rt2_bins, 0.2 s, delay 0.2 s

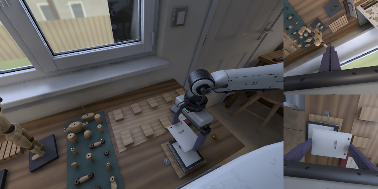R 299 -291 96, -11 -1 -99, 99 2 -11, 123. L 479 370 467, 29 0 -96, 31 95 9, 2. Base. Camera 145 -31 567, 66 -27 -70, -38 -92 0

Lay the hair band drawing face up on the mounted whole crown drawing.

0 127 129 125 128 130 128 17 118 98 133 136 114 84 255 128 128 128
